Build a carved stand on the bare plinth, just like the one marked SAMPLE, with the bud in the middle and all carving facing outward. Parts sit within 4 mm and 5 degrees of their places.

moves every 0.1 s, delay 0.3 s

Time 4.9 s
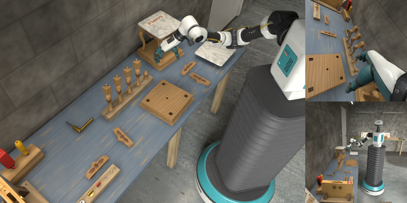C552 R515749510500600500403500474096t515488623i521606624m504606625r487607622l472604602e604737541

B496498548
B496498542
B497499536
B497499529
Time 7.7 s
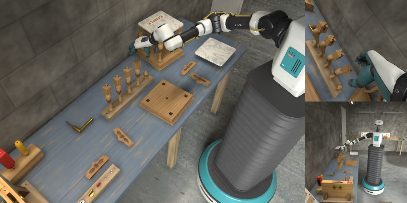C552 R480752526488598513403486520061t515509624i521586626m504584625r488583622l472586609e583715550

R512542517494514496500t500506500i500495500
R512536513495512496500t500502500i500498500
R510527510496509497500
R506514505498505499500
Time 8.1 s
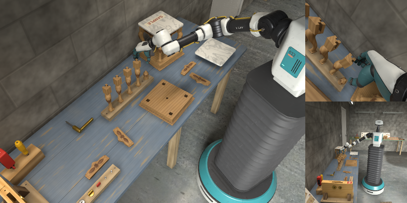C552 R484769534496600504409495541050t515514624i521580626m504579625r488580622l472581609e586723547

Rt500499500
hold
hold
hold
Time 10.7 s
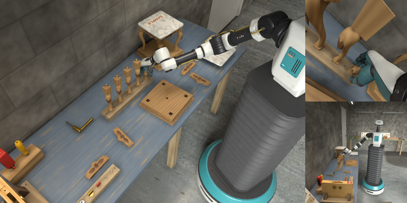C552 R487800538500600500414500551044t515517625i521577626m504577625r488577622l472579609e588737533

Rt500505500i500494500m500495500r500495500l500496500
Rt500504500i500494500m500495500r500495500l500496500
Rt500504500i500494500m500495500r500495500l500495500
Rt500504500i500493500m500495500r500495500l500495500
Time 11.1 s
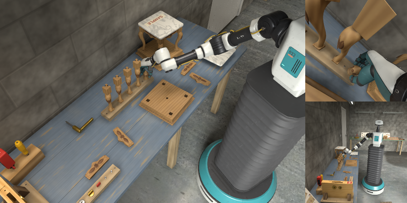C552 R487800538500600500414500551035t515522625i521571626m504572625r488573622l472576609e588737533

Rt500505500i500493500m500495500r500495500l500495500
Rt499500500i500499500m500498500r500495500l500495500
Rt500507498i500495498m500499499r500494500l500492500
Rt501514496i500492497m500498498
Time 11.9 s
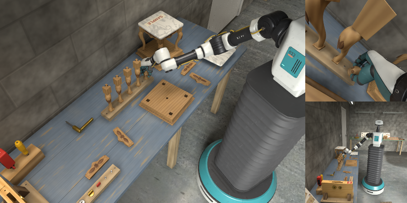C552 R487800538500600500414500551024t515527624i522565626m504567625r488561622l472562609e588737533

hold
hold
R501486499
R503474498
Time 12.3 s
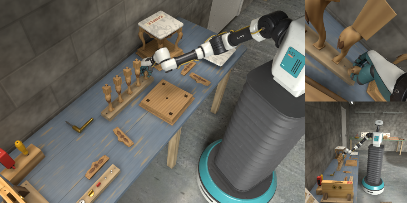C552 R487800538500600500414500551023t515527624i521564626m503567625r488560622l472562609e588737533

R512472488500501502500
R524479477499501503500
R534485469498501505500
R538487466498501505500
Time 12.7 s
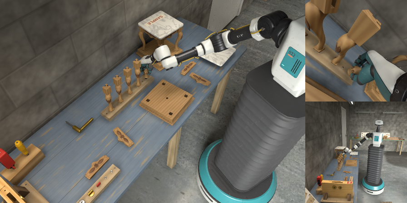C552 R488793537499600500414499551023t515527624i521564626m503567625r488560622l472562609e590734538

R538491465497501504500
R536494463497501503500
R531501460499500500500
R526507457502500497500
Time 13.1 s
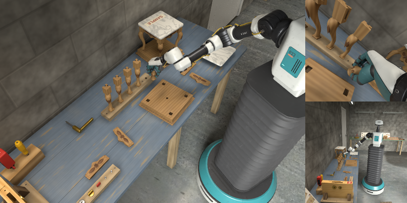C552 R503788524492600498415494553023t515527624i521564626m503567625r488560622l472562609e601733546

R521508455502499494500
R517506457502498494500
R513503464502498495500
R511502472501499496500
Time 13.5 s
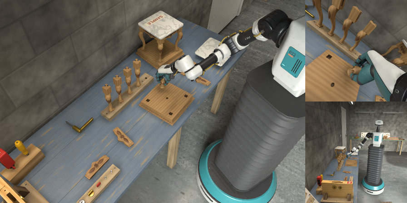C552 R514790508494600498415496553023t515527624i521564626m503567625r488560622l472562609e610746533

R506500484
hold
hold
R501499500
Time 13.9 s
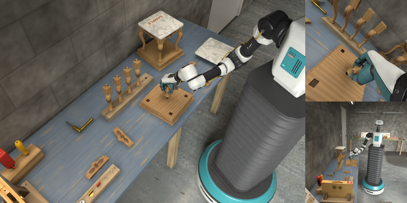C552 R519791496500600500414500551023t515527624i521564626m503567625r488560622l472562609e613753519

hold
hold
hold
hold
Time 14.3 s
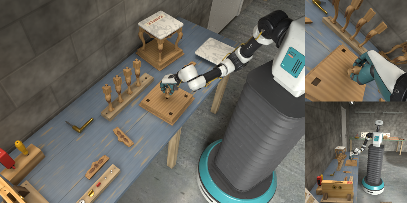C552 R519791496500600500414500551023t515527624i521564626m503567625r488560622l472562609e613753519

hold
hold
hold
R500500500
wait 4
R499498500
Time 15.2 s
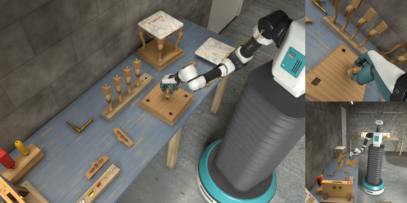C552 R519792496500600500414500551023t515527624i521564626m503567625r488560622l472562609e613753519

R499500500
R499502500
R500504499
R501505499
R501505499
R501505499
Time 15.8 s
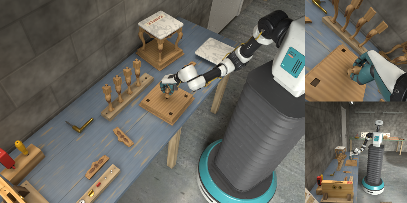C552 R518792497500600500414500551023t515527624i521564626m503567625r488560622l472562609e613752519

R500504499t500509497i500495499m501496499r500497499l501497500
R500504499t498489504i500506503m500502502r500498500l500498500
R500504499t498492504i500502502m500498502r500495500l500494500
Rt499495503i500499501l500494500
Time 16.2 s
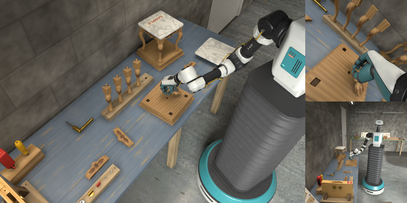C552 R519795497500600500414500551001t517542620i521554623m504561624r488560622l472562609e613753518

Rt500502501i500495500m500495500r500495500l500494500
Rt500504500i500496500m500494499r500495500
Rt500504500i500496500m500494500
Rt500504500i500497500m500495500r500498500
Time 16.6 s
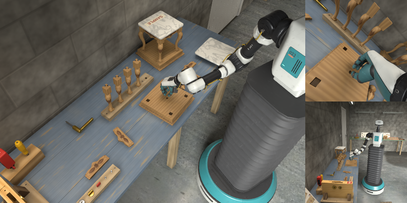C552 R519797497500600500414500551007t515535624i521556625m504559626r488555622l472555610e614753518

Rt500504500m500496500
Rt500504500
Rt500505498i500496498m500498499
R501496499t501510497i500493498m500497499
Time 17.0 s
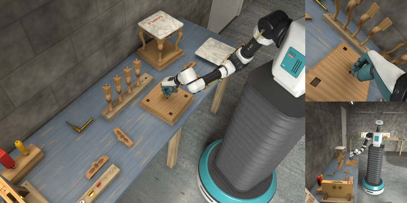C552 R519797497500600500414500551000t515539624i521552626m504552625r488551622l472553609e614753518

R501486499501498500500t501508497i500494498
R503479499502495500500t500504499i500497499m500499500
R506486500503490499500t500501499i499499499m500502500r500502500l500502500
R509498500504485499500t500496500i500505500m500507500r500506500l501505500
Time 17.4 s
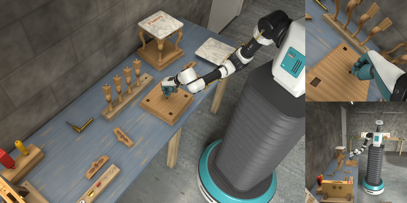C552 R519796497500600500414500551000t515542624i521551626m504550625r488551622l472553609e613753519

R510505500505482499500t500493501i500509501m500507501r500507500l499508500
R510505500506481499500t500493501i500510501m500508501r500508500l499507500
R511505500506481499500t500493500i500506499m500507500r500507500l500506500
R511505499506481500500t500495500i500504499m500506500r500506500l501506500
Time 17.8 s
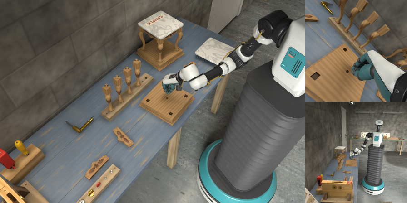C552 R521792497500600504407499536000t515540624i521553625m504553625r488554622l472556609e616751524

R511505498505481500500t500495500i500503500m500505500r500504500l501505500
R511504499505482500500t500495500i500505500m500505500r500505500l500506500
R511503499506482500500m500504500l500504500
R512503499506482501500t500495500i500505500m500505500r500505500l500505500
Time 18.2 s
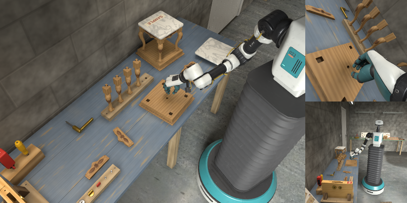C552 R525795498498599513401497510015t515532624i521562625m504562625r488563622l472564609e622750529

R512503498506481501500
R512502498506481501500t500495500i500505500m500505500r500504500l500504500
R512501497505481501500m500503500r500503500
R513501497505482502500t501495500i500505500m500504500r500505500l500504500
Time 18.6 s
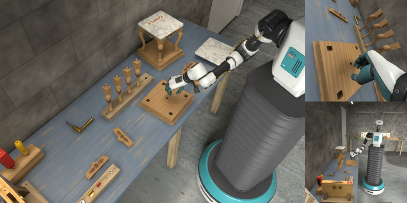C552 R530797498493598520401497484026t515526624i521567625m504568625r488568622l472570609e627747534

R513501497505482502500m500503500r500503500
R513501497506482503500t500495500i500504500m500505500r500505500l500505500
R513500496506482503500r500503500
R514499496505481503500t500495500i500504500m500505500r500505500l500505500
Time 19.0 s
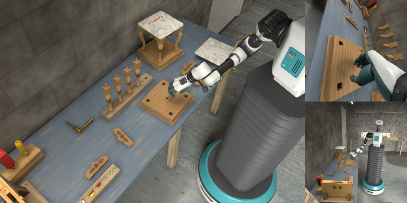C552 R535797498485596525409497458036t515521624i521573625m504572625r488573622l472575610e631744539

R514498496505482503500r500503500
R514498496505482504500t500495500i500505500m500504500r500505500l500505500
R514498495505482504500r500503500
R514497495505482504500t500496500i500504500m500503500r500504500l500504500
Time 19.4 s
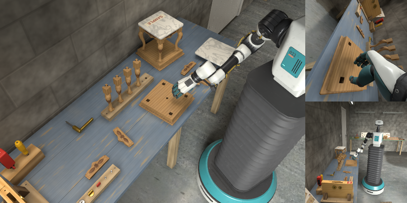C552 R540798497474593527424497435046t515516624i521577625m504578625r488578622l472580610e636739544

R514496494504482505500r500502500
R515496494504482506500m500502500
R515495493504483506500
R514494493504484505500
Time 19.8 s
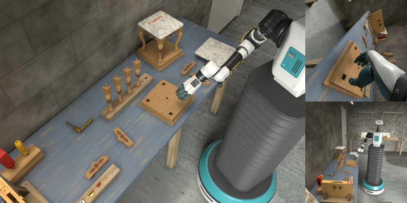C552 R545796495461589525443498418054t515512624i521582625m504581625r488582622l472585610e640735549

R511495494503486504500
R508497496502490503500
R504498497501495502500
hold
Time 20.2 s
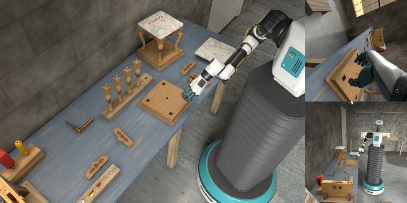C552 R551794493448583519464500407056t515511624i521582625m504583625r488583622l472586610e643730553

hold
hold
hold
hold
